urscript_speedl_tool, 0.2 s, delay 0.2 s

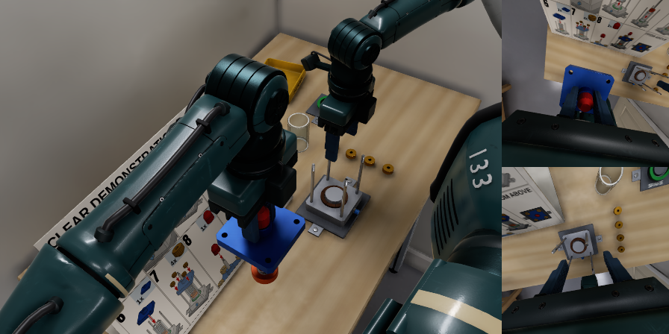R 124 628 590, -1 100 1, 57 0 82, 66. L -22 491 330, 0 100 0, 55 0 83, 27. Base. Camera 794, -5 76 65, 100 6 0

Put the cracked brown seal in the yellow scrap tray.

speedl(in_tool([-0.004, -0.007, 0.224, 0.00, 0.00, 0.00]), a=5) # right
rq_move(103) # right
speedl(in_tool([0.000, 0.000, 0.000, 0.00, 0.00, 0.00]), a=5) # left
rq_move(255) # left
set_base([0.000, 0.000, 0.00])
